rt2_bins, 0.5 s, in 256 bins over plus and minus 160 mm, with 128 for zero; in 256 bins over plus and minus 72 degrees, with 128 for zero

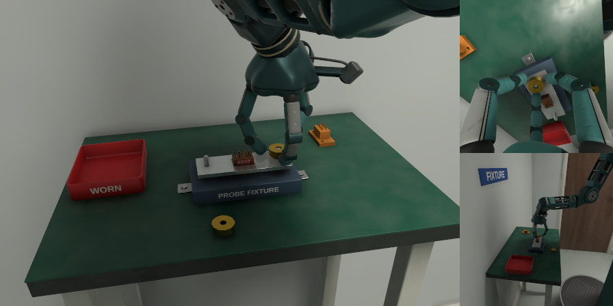R 387 255 57, -1 0 -100, -90 43 1, 37, tips 0 -27 152, 23 13 152, -23 13 152. Base. Camera -102 129 326, 81 34 -48, 37 -93 -4

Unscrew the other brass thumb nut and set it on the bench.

0 128 128 128 128 128 46 237 128 139 128 119 122 128 137 123 128 128 128 128
